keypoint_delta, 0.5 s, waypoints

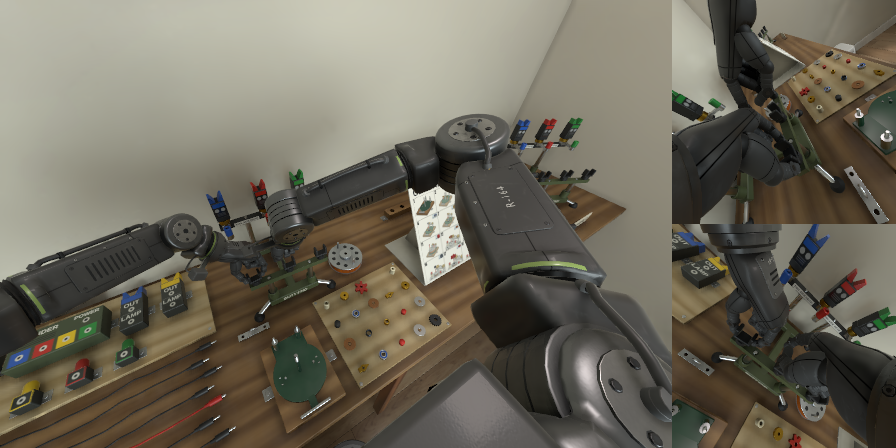R -116 464 355, 9 98 -19, -45 21 87, 0, tips 28 66 79, 24 95 101, 5 33 54, -8 32 49, -18 31 46. L -197 503 351, 6 99 -9, -83 0 -56, 14, tips 13 -21 104, 13 -59 105, 5 -38 53, -8 -35 48, -18 -34 43. Base. Head -30 43. Camera 1475, 0 68 73, 100 0 0

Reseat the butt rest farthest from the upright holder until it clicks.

R523497489453507600452489599t501500501i499497502m500500500r500500500l500500500 L500500500512500509488500493t505463481i507538480m500500500r500500500l500500500 B500500500 E500500
